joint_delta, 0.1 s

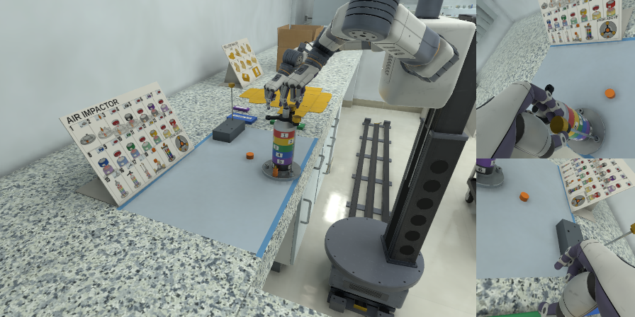R joints 76 48 -89 107 70 -48 15, 540 -109 114, 0 0 -100, 66 75 0, 37, tips 15 11 125, 15 82 125, 6 44 74, -10 40 66, -21 39 60. L joints 123 45 -120 134 73 -92 127, 443 214 231, 0 0 -100, -75 -66 0, 21, tips 16 -29 124, 23 -64 125, 6 -65 125, -10 -40 63, -21 -39 57. Torso joints 699. Base. Camera 390 1183 567, 21 -84 -49, -97 -24 0

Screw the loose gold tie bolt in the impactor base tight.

R500501500500501500499499t500500500i500500500m500500500r500500500l499500500 L515613485545406639220485t500488496i499506498m500506497r500500498l500500498 B500500500
